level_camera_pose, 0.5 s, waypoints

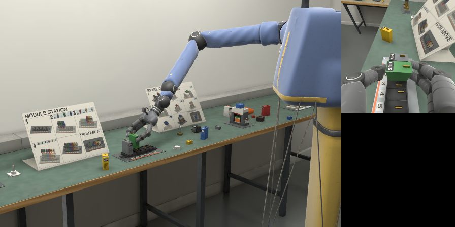R -188 755 2359, -58 65 -48, -65 -2 76, 51, tips 0 -36 176, 15 37 178, -15 37 178. Base. Camera 853, 0 25 97, 100 -1 0
R453689840442565452435498576051t500500500i500500500m500500500 B500500500

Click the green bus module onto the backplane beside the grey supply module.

R450693837442566452435499576036t500543480i500463487m500463487
